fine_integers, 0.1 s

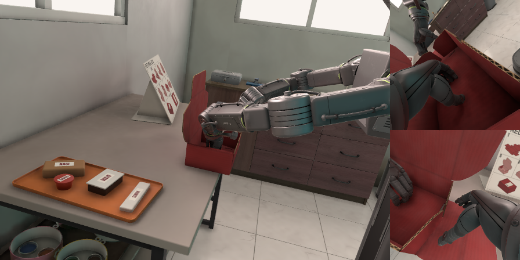R 554 -134 844, 0 42 -91, 100 1 0, 81, tips 13 -10 103, 17 88 105, 3 89 105, -10 90 102, -23 87 86. L 543 38 814, 1 -1 -100, 2 100 -1, 40, tips 11 -14 104, 18 -66 105, 3 -68 105, -10 -68 102, -24 -70 92. Base. Camera 407 1018 1261, 21 -92 -34, -96 -26 12
55404,-13385,84390,-19730,-19905,-4408,8060,1328,-1026,10316,1725,8757,10473,306,8923,10489,-1040,8988,10201,-2293,8669,8639,54252,3827,81443,366,31300,-112,4031,1142,-1405,10364,1756,-6615,10483,304,-6776,10492,-1020,-6841,10233,-2358,-7000,9171,0,0,0

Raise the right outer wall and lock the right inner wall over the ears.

53642,-15060,84077,-20219,-20725,-4608,8045,1320,-1036,10312,1744,8917,10351,301,8929,10484,-1045,8987,10174,-2328,8760,8548,54152,4229,79971,281,31369,10,5530,1842,-105,10464,1680,-6774,10501,299,-6968,10634,-1022,-6823,10231,-2356,-7004,9169,-4,8,-2
